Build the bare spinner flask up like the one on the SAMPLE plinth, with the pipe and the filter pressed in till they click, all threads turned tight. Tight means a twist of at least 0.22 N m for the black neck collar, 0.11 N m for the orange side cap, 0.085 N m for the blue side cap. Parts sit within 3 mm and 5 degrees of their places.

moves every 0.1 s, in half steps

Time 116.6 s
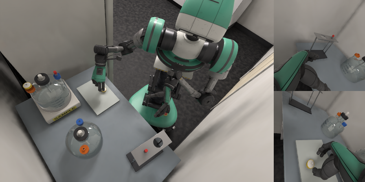C558 R472703383500600500494500400042t515518624i524575625m506575626r490540566l478539560e506701468 L545685344418548469460491591096t515512623i521394624m504394625r487393622l472396602e643710376

R505554502
R506566503
R503556501
R501536502
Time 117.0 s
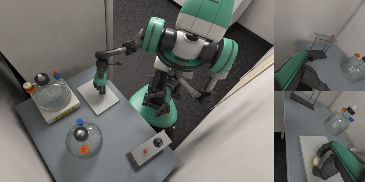C558 R473715384500600500494500400042t515518624i524575625m506575626r490540566l478539560e513703471 L545685344418548469460491591096t515512623i521394624m504394625r487393622l472396602e643710376

R500514500
hold
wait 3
Rt500506500i500495500m500494500
R500498500t500511500i500489500m500488500
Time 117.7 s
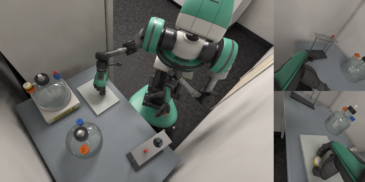C558 R473716384500600500494500400041t515519624i524575625m506574626r490540566l478539560e514703471 L545685344418548469460491591096t515512623i521394624m504394625r487393622l472396602e643710376

Rt500512500i500488500m500487500
Rt500511500i500489500m500494500
Rt500501500i500499500m500498499
R499500503t501514496i499495498m500493496r500500498l500500498
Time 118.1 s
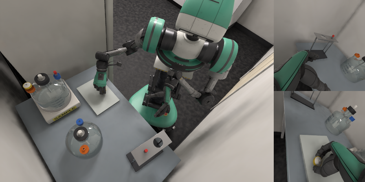C558 R473716384500600500494500400028t515524626i524566626m506567627r490540566l478539560e514703471 L545685344418548469460491591096t515512623i521394624m504394625r487393622l472396602e643710376

Rt502526491i498490496m499487494r500500497l501500497
R500496500
R500478500t502526492i498488497m499486495r500500497l501501497
R500454496500502500500t502525492r500500497
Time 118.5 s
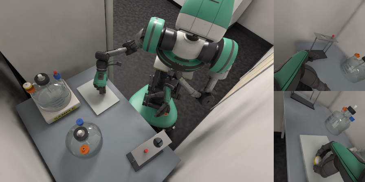C558 R473715384500600500494500400025t516526625i524566625m506567626r490540563l479539557e513703471 L545685344418548469460491591096t515512623i521394624m504394625r487393622l472396602e643710376

R494430469500514500500l501500498
R490414440500526500500r500500497l500500498
R487414414500528500500e406478417
R486422403500524500500r500500497l500500498
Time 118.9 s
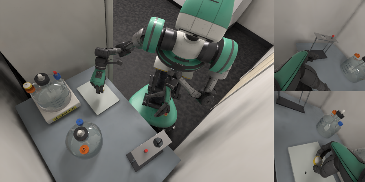C558 R472699374500600500480500402025t516526625i524565626m506566626r491540560l479540554e499700460 L545685344418548469460491591096t515512623i521394624m504394625r487393622l472396602e643710376

R486428396500520500500
R488432395500518500500t502528490i498487496m500484494r499501498l500501498
R489434392498516501500t502531488i498485495m500483493
R491434391498514501500t503534486i498483494m500481492e446438397
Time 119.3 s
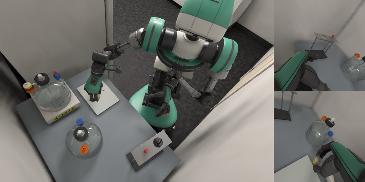C558 R469685352500600501467501406025t516526624i524565626m506566626r490541557l479540552e481688441 L545685344418548469460491591096t515512623i521394624m504394625r487393622l472396602e643709376

R491436388498512501500m499481492r500501499l500501499e466444388
R493438387497510499500
R494440385497510499500i497484494r500501499l500501499
R496442384498510501500
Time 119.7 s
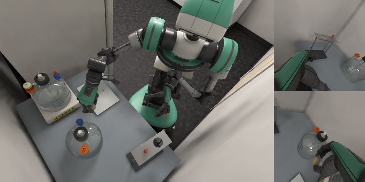C558 R467672330501600501459501409024t516526624i525565625m506566626r490542556l478541551e477677417 L545685344418548469460491591096t515512623i521394624m504394625r487393622l472396602e643709376

R496444381498510501500
R496448381498510501500
R497452378496510502500
R496458377496510502500
